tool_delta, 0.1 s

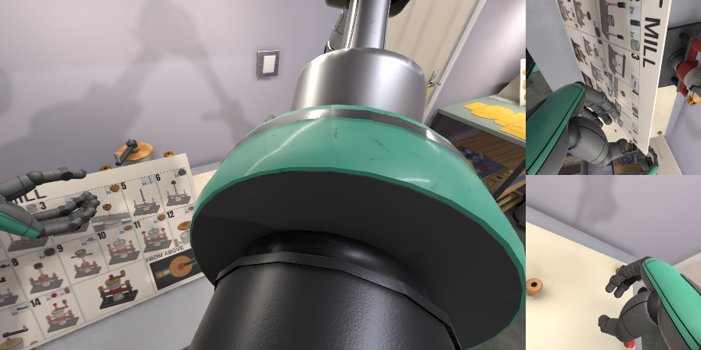R 97 433 646, -2 100 0, -18 0 98, 34, tips 15 23 124, 24 71 126, 6 72 126, -10 40 66, -21 39 60. L -301 281 303, 54 17 83, 4 -98 18, 30, tips 15 -24 124, 21 -69 126, 4 -69 125, -12 -70 122, -28 -72 109. Base. Head -73 38. Camera 565, 3 62 78, 100 -4 0

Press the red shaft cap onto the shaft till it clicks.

R446499517500499513501t500500500i500500500m500500500r500499500l501500500 L501500500500500500501t500500500i500501500m500500500l500500500 B500500500
